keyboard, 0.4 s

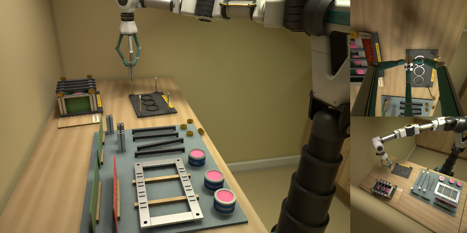R -216 344 1266, -1 100 0, 98 1 -21, 22, tips 0 -18 199, 17 9 199, -14 7 199. Base. Camera 521, 0 44 90, 100 -1 0

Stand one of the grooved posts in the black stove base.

> f9 x15
